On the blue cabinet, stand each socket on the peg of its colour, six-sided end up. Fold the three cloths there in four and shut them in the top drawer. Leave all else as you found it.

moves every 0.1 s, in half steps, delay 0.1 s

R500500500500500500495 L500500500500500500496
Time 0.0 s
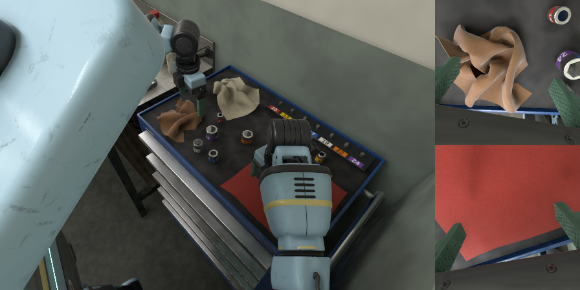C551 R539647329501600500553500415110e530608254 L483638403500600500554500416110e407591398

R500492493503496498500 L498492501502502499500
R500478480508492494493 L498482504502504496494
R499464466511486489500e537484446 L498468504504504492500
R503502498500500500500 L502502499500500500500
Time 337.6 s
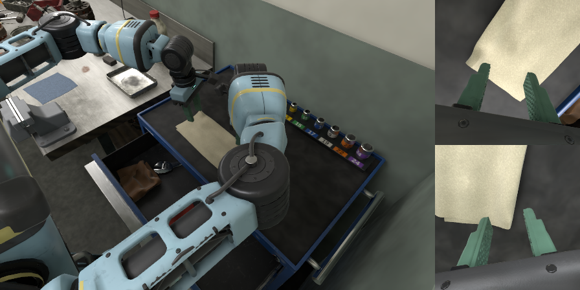C551 R524644373501600501536499593040e516581297 L485645397516599497463503407043e401587413

R486500509499470501500 L492500476494470495500
R488500510500472500500 L492500476497470494500
R485500513500470500500 L492498473498472496500
R485502513500470500497 L493500472500472494500e496490502
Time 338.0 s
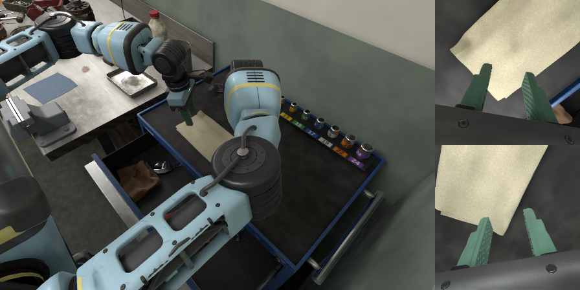C551 R521644375500600500514500599040e514581300 L484645392521598497485501401039e398587414

R485502513500470500500 L493500469500470494500
R485502513500470500500 L493500469501470496497
R482504513500472500500 L495502468500470497500
R482502513501472499500 L498500468498470496500
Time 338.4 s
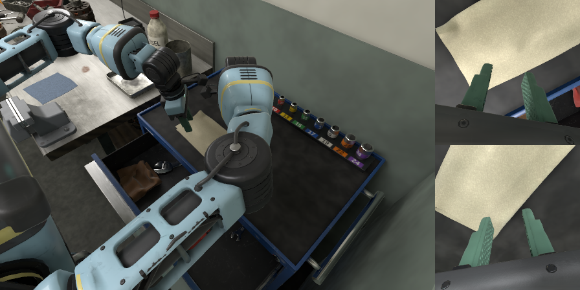C551 R517645378500600500490500600037e511582303 L482645385525597503508501400036e399585414

R483502515501470499500 L502500469500470494500
R483502515500470500497 L505500472501470496500
R482504513500470500500 L508502477501470496500
R482504513500470500500 L511502480500470497500
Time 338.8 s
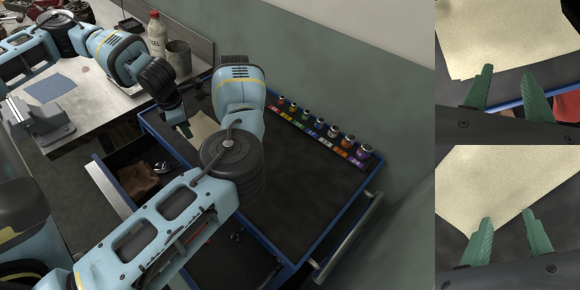C551 R513645382500600500468500595034e509583305 L483645378527596509531501405036e403586412

R483508512500472500500e486500512 L512506481500472497500
R483512512500472500500 L516508483500472497500
R483516512500472500500 L518512484500470500500
R482520510500474500500 L518516484500472500500e535502478
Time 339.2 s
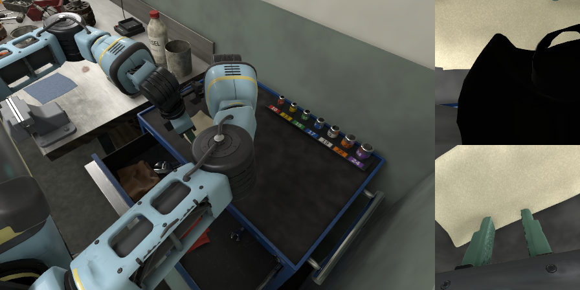C551 R510647384500600500450500587034e506583308 L486646375526595514549500413036e408586409

R485518510500478500500 L517514485500476500500
R486514509500482500500 L514512488500480500500
R489512506500486500500 L510510490500486500500
R493508504500490500500 L507506493500492500500
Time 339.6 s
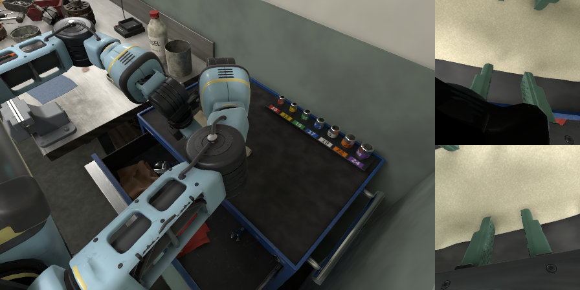C551 R506651386500600500435500576034e503587310 L489650371522596519565500424036e415588404

L504504496500496500500
hold
R500500500
hold
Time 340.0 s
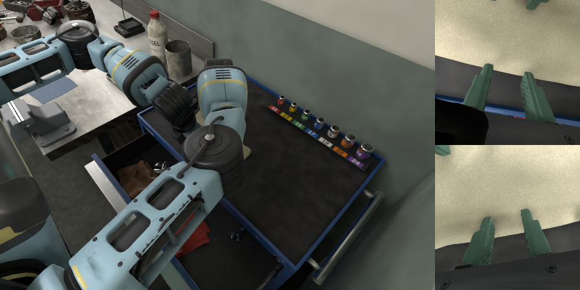C551 R506652387500600500432500574034e503587311 L490650370522596520567500426036e416588403

R500502500
R500506500
R500510500
R500514500
R500518500
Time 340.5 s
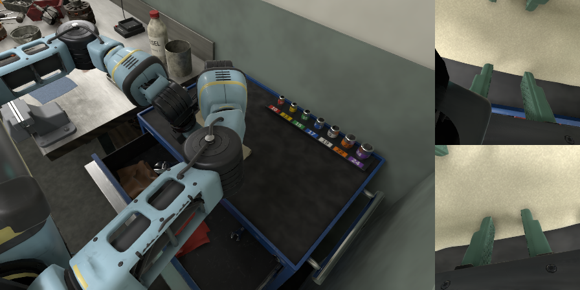C551 R506653387500600500433500574034e503588311 L490650370522596520567500426036e416588403

R500518500
R500514500
R501508501
R501504501
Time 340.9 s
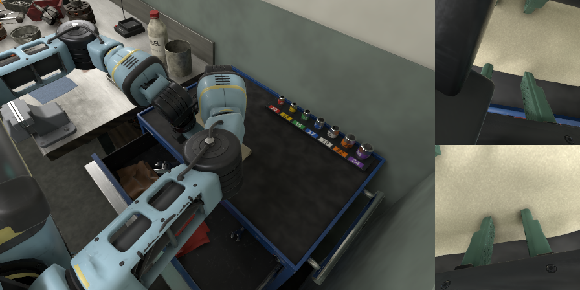C551 R506656387500600500432500574034e502590311 L490650370522596520567500426036e416588403

R503504503
R504504504
R507504504
R510504504
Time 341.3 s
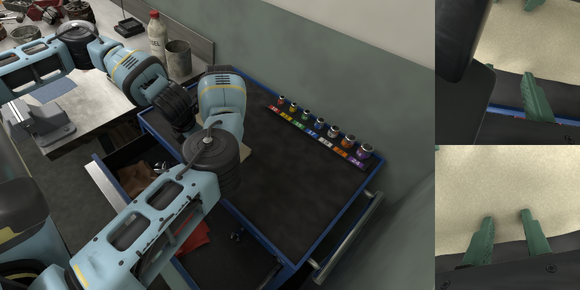C551 R506656387500600500432500574034e501590312 L490650370522596520567500426036e416588403

R513504507
R513504507
R513504507
R511504505
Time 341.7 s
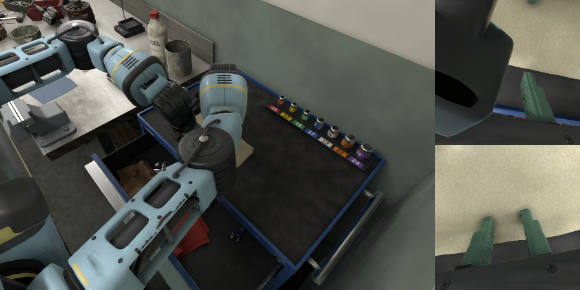C551 R509656389500600500433500574034e499591313 L490650370522596520567500426036e416588403

R510504504
R509504503
hold
hold
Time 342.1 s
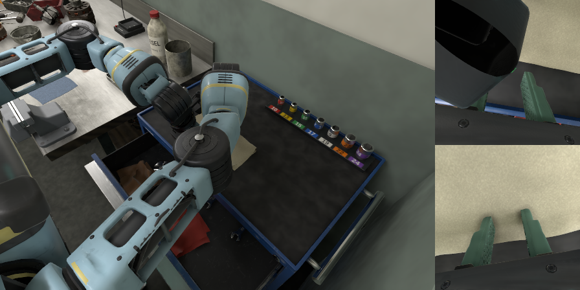C551 R510656389500600500432500574034e498591314 L490650370522596520567500426036e416588403

hold
R501500499
R503496500 L501498501501500499503
R503492500 L501498501503500497500
R503490500 L501498501504500496503
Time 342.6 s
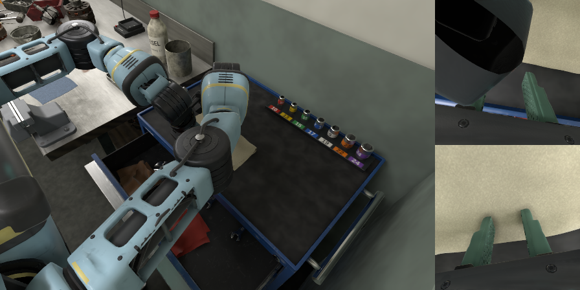C551 R511655389500600500432500574034e498591314 L490650371523595521567500426039e416588403

R504496498 L501498501504500496500
R506502497 L504498501504500496504
L504498501505500494500
R501506499 L503498500505500494503
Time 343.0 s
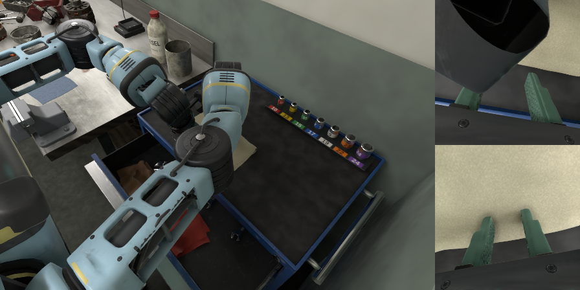C551 R512655389500600500433500574034e499591314 L491649371526593524567500426046e416587403

R500508500 L501498501505500494500
R500508500 L501498501504500496500
R500506500 L501498501
R500506500 L501500501501500499500
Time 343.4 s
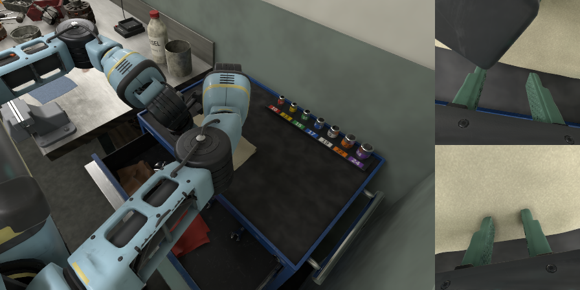C551 R512656389500600500433500574033e498592314 L491649371529592527567500426049e416587403

hold
hold
hold
R499506499500500500494
hold
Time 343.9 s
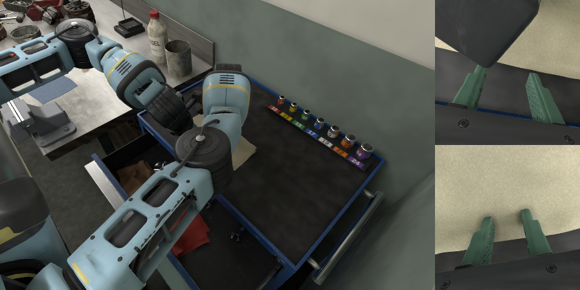C551 R512656389500600500433500574033e498592314 L491649371530591528567500426049e416587403

hold
hold
R500506500500500500495
hold
hold
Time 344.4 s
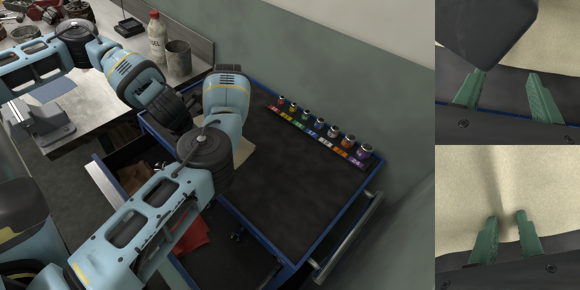C551 R512656389500600500433500574023e499592313 L491649371530591528567500426049e416587403

hold
R500506500500500500495
hold
hold
hold
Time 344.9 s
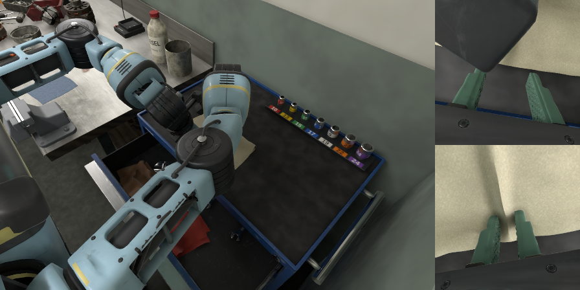C551 R512656389501600500433500574019e499591313 L491649371530591528567500426049e416587403

R500506500500500500495
hold
hold
hold
R500506500499498501495
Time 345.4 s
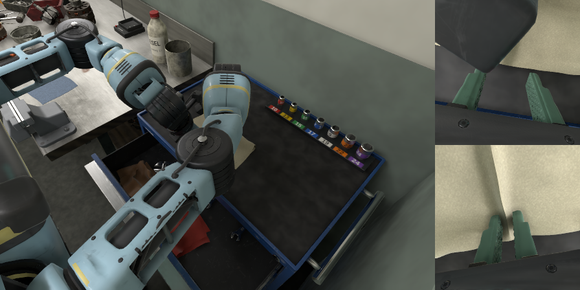C551 R512656389501600500433500574014e499591313 L491649371530591528567500426049e416587403

hold
R500504500500500500500
hold
R500504500500500500497
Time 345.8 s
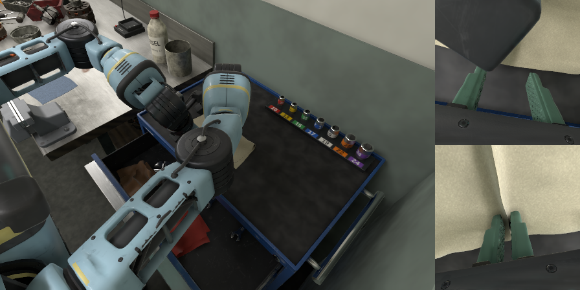C551 R512656389500600500432500574009e499592313 L491649371530591528567500426049e416587403

hold
R500504500500500500504
hold
R500504500500500500495
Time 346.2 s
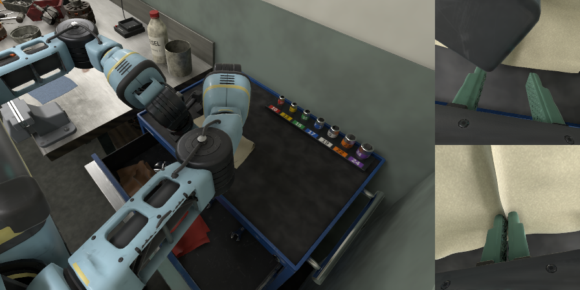C551 R512656389501600500432500574005e499591313 L491649371530591528567500426049e416587403

hold
hold
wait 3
R499500499
R499494499
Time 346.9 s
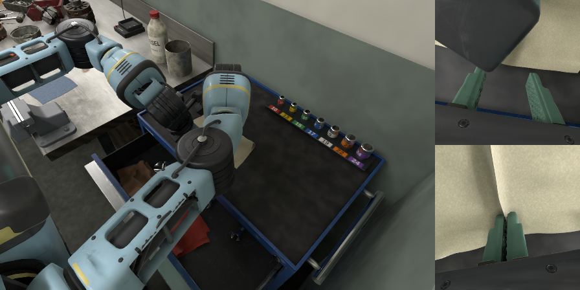C551 R512656389501600500432500574002e499591313 L491649371530591528567500426049e416587403

R499484499
R497476497e504478498
R497468497
R497466497 L500500500
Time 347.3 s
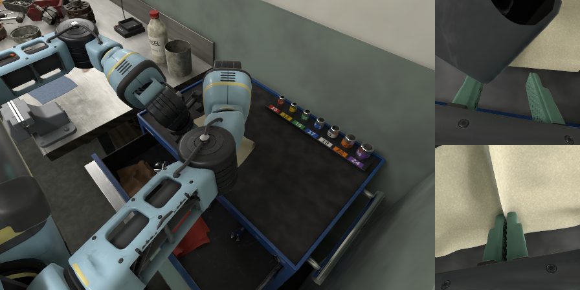C551 R511652388501600500432500574002e501587312 L491649371530591528567500426049e416587403

R497470497
R499472499
R499480499
R499488499
